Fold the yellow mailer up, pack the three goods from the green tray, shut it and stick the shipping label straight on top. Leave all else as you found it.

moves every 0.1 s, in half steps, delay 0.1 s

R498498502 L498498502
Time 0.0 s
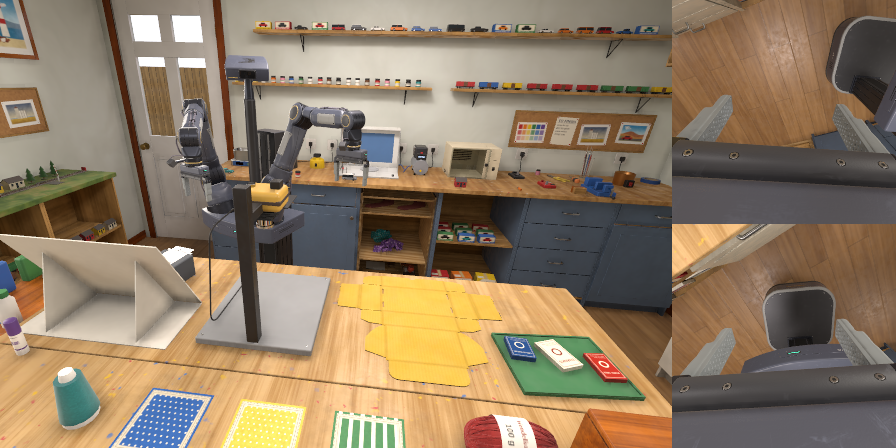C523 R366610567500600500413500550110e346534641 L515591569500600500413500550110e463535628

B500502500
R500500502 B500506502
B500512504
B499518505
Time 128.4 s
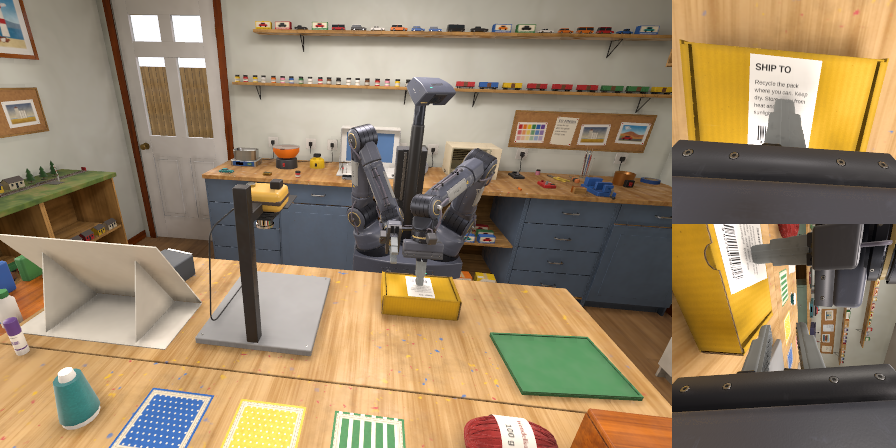C523 R543625484490521403498402479040e519548577 L565638466497597474401500511000e621562533

R412472495 L502514504
R412470495 L501510506
R416474493 L501508508
R446482495 L502498518
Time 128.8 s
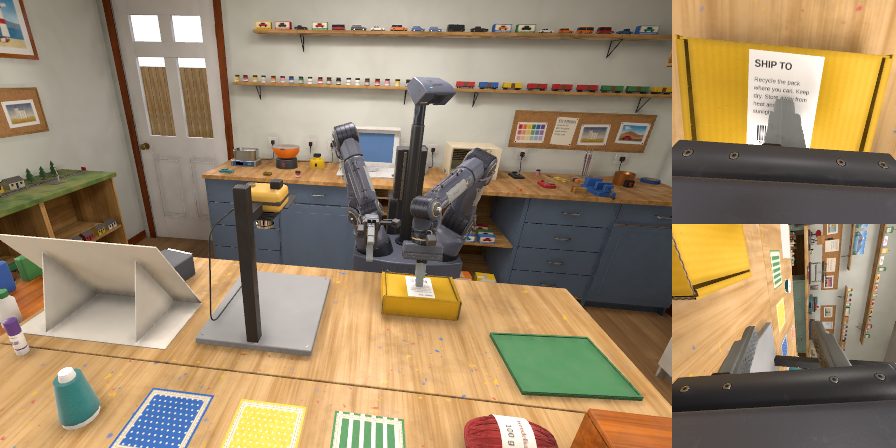C523 R523619482490521403498402479060e506550589 L565639466497596474401500511000e621561533

R484492501 L505486531
R500496502 L507484539
L506490543
L503504530
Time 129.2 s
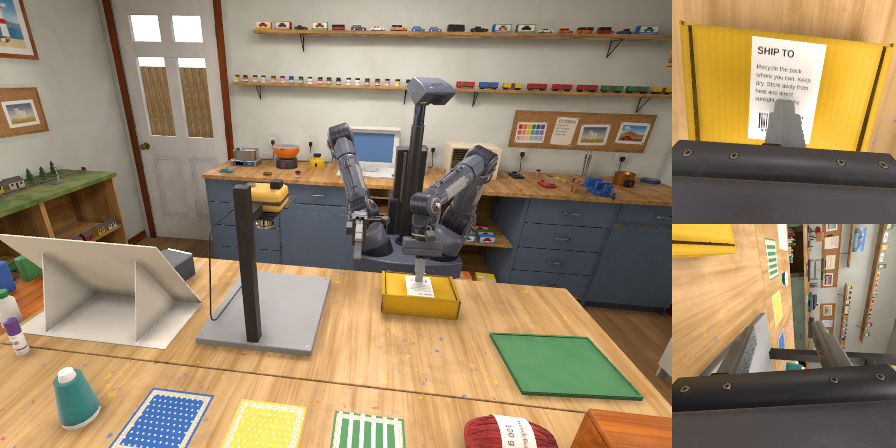C523 R519618482490521403498402479060e505550591 L566638472497597474401500511000e624558538

L503512516
L503514506
L501514506
L502508504
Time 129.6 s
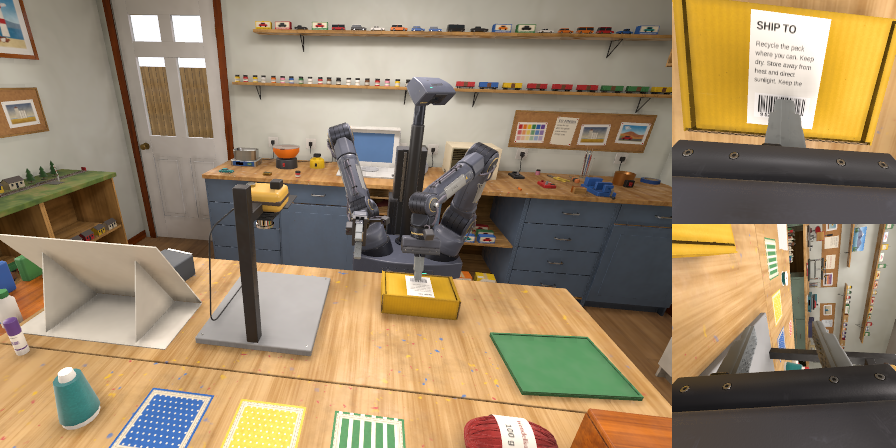C523 R519618482490521403498402479060e505550591 L566640476497597474401500511000e624558538

hold
L502508504
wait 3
R502498502
R504498502
hold
hold
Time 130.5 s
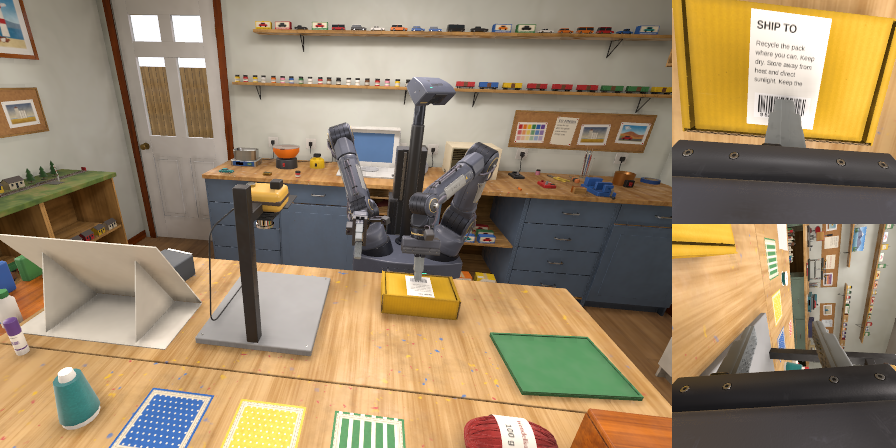C523 R519618482490521403498402479060e505550590 L566640476497596474401500511000e624558538

hold
L511470507502500500540
L525436508502500500540
R504498502 L546422508500500500540
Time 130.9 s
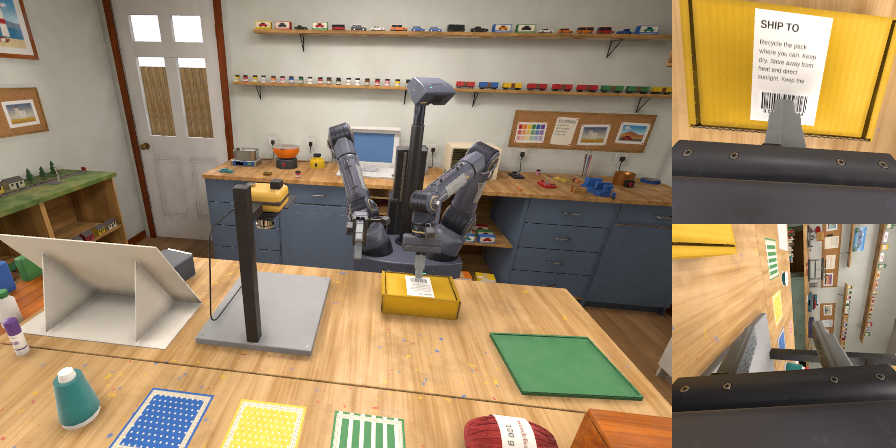C523 R519618482490521403498402479060e505550591 L568634476497597475401500511000e627556541

L565434510500500500540
L579448511500500500540
L583458511500500500540
R500498502 L585462511500500500540
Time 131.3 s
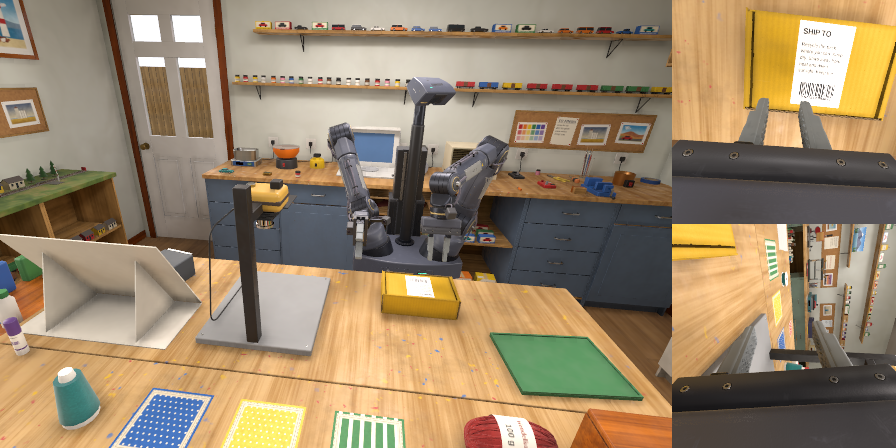C523 R519618482490521403498402479060e505550590 L584622478497597474401500511046e639552549

L588462509500500500533
L587462511
L581464511
L551478508
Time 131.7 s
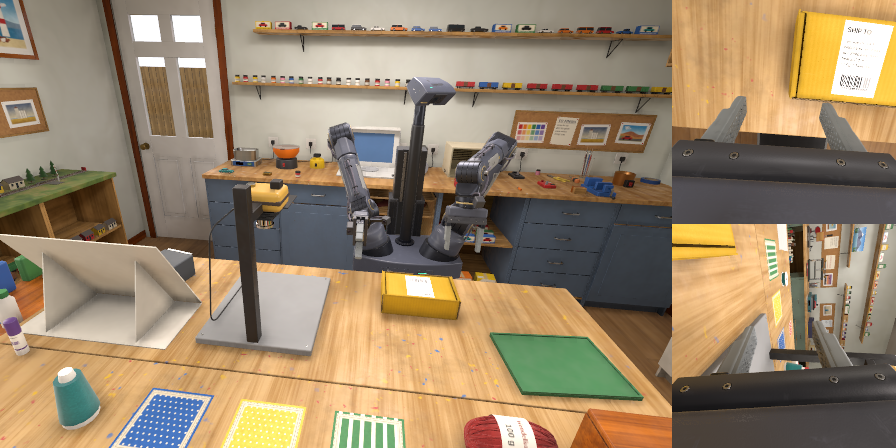C523 R519618482490521403498402479060e505550590 L602614480497597474401500511079e649551559

hold
hold
hold
L500498502
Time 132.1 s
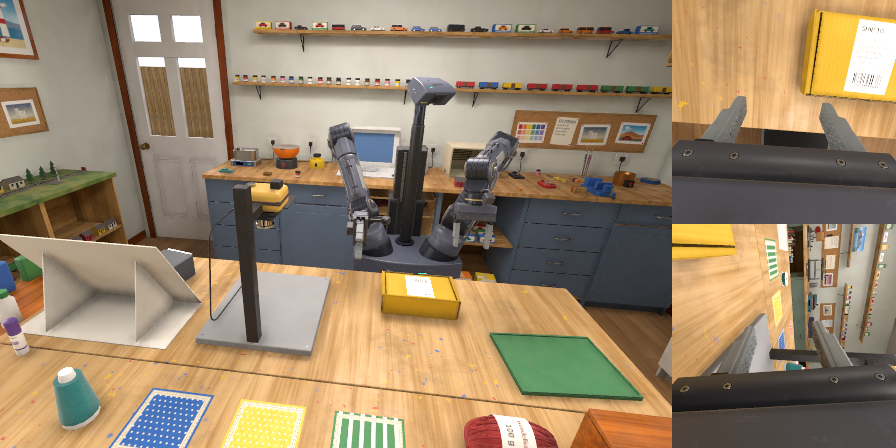C523 R519618482490521403498402479060e505550590 L604613480497597474401500511079e650551560

hold
hold
hold
hold
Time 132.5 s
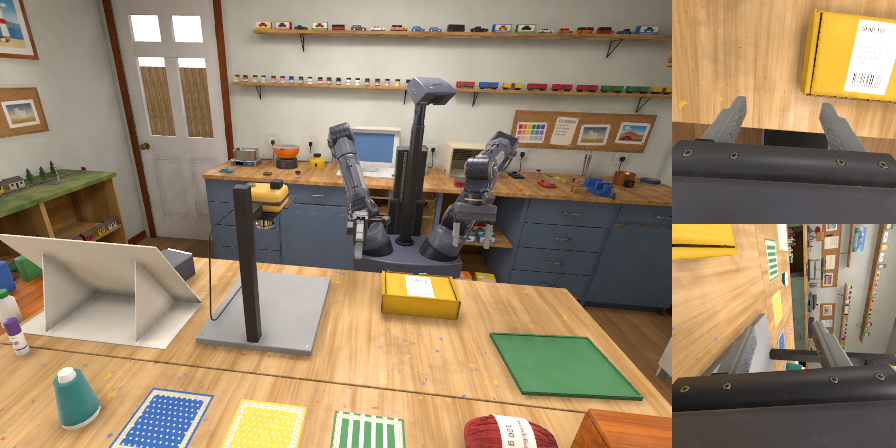C523 R519618482490521403498402479060e505550590 L604613480497597474401500511079e650551560

hold
hold
hold
hold
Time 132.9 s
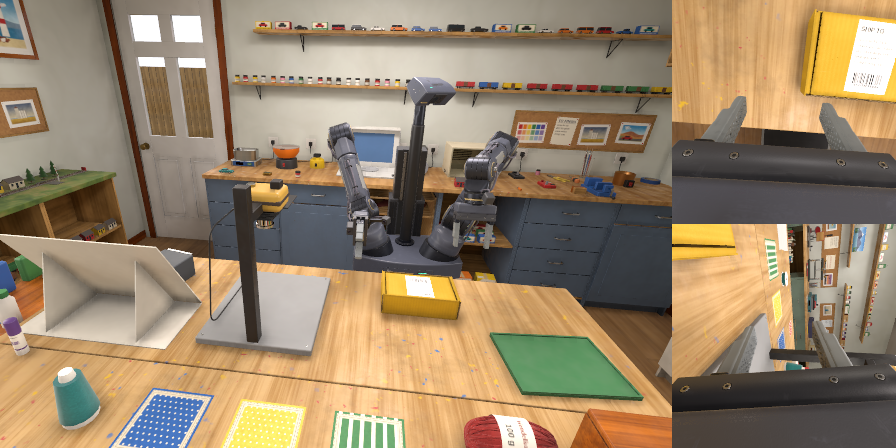C523 R519618482490521403498402479060e505550590 L604613480497597474401500511079e650551560

done
